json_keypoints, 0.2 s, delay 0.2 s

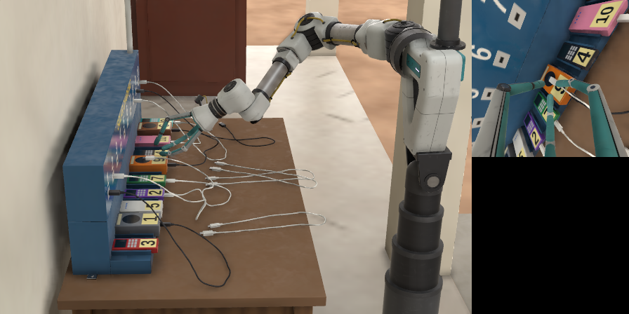R 720 -342 117, 79 -10 -61, -60 8 -80, 28, tips 0 -20 199, 18 10 199, -18 10 200. Base. Camera 664 1859 1052, -7 -91 -40, -100 8 0
{"arm": {"points": [624.8, -330.5, 189.2, 734.0, -344.1, 135.7, 705.1, -340.5, 97.3], "thumb": [0.0, -20.3, 199.3], "index": [17.8, 10.0, 199.5], "middle": [-18.2, 10.0, 199.6]}, "base": [0.0, 0.0, 0.000]}

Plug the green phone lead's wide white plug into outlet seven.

{"arm": {"points": [655.0, -348.7, 167.0, 765.4, -352.0, 114.3, 736.5, -351.0, 75.8], "thumb": [0.0, -20.5, 199.3], "index": [17.5, 10.0, 199.4], "middle": [-18.1, 9.3, 199.6]}}
